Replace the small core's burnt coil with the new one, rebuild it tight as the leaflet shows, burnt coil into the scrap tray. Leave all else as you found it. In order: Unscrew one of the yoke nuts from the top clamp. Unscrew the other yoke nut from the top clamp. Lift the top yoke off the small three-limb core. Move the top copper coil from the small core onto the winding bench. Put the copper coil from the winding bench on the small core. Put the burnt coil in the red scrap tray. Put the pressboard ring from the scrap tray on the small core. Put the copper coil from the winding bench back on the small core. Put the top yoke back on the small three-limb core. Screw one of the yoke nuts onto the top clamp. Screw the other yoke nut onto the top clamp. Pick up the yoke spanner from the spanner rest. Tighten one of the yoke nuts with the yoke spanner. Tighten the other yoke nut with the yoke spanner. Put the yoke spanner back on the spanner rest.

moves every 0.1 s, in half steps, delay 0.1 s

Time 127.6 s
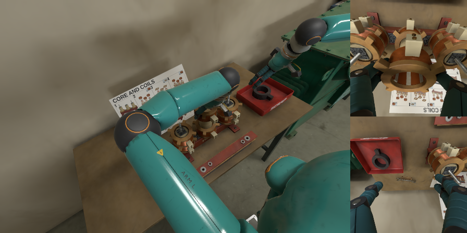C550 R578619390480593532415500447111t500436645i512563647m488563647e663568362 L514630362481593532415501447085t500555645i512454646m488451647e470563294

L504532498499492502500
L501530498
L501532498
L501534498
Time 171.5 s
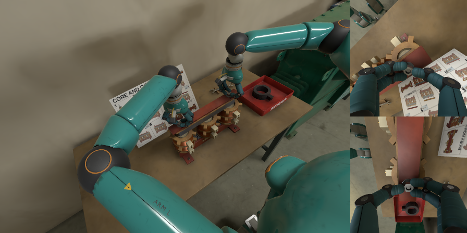C550 R541629380499600500452500588010t500484629i512511630m488510631e614575376 L484628347501600500404501527008t500514630i512489631m488490630e454568278

R500500500501622503500 L505500499498622499500
R500500500501622503500e498492499 L505500499498622499500e501508503
R500500500502620501500 L506498499498622499500
R500500500502612501500 L504498498498614499500
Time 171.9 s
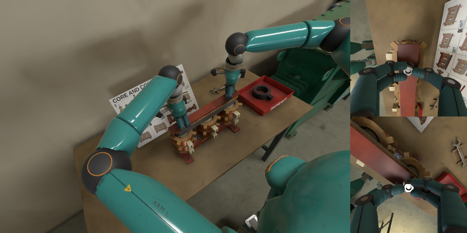C550 R541629380500600500538500593010t500484629i512511631m488510631e614573375 L484628347500600500461500592008t500514629i512489631m488490630e454571279

R500500500502572501500 L504500498498572499500
R500500500500528500500t500505498i500494497
Rt500504498i500495497
Rt500503499i500496497m500496497 L504500498500500500500
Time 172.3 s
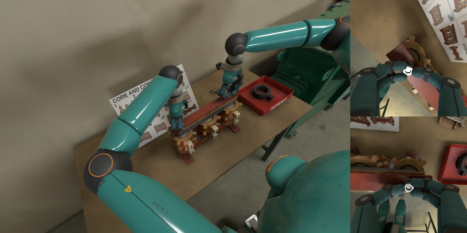C550 R541630380500600501580499560010t500484629i512511631m488510631e614572375 L484628347500600500514500599008t500514629i512489631m488490630e454573279

R500500500500498500500i500497498m500497498 Lt500495497i500504497m500502499
R500500500500494500500t500501500i500499500m500499500 L504500498500494500500t500498499i500501499m500501500
R500500500500486500500t500499500i500501500m500501500 L504500498500484500500t500501500i500499500m500499500
R500500500500464500500t500498500i500502500m500502500 L504500498500464500500t500502500i500498500m500498500e502490501
